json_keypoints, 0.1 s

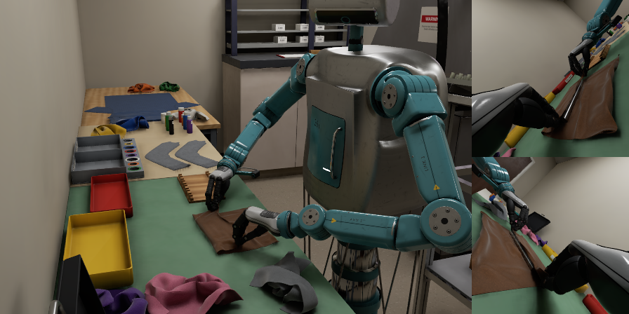R 421 -124 27, 38 45 -81, 53 62 59, 0, tips 13 36 125, 20 47 125, 5 46 125. L 400 97 28, 42 -41 -81, -58 57 -59, 0, tips 14 -43 125, 20 -53 126, 4 -49 125. Base. Camera 712 1114 589, -27 -91 -31, -96 28 0
{"right": {"points": [375.9, -177.6, 124.5, 416.1, -130.2, 21.3, 426.7, -117.9, 33.0], "thumb": [13.5, 35.8, 125.0], "index": [20.1, 47.1, 124.5], "middle": [5.1, 46.3, 124.6]}, "left": {"points": [349.3, 146.1, 124.7, 394.3, 102.9, 21.7, 405.8, 91.6, 33.4], "thumb": [13.8, -43.0, 125.4], "index": [20.0, -53.4, 126.3], "middle": [4.2, -48.5, 125.3]}, "base": [0.0, 0.0, 0.000]}

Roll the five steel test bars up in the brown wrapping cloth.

{"right": {"points": [375.9, -177.7, 124.6, 415.9, -130.6, 21.2, 426.8, -117.9, 33.2], "thumb": [16.4, 55.5, 118.0], "index": [19.4, 35.8, 119.8], "middle": [5.1, 42.4, 122.6]}, "left": {"points": [349.3, 145.9, 124.8, 394.3, 102.7, 21.7, 405.9, 91.4, 33.5], "thumb": [16.6, -63.9, 117.6], "index": [19.5, -40.3, 121.1], "middle": [4.8, -43.2, 123.0]}, "base": [0.1, -0.1, 0.000]}
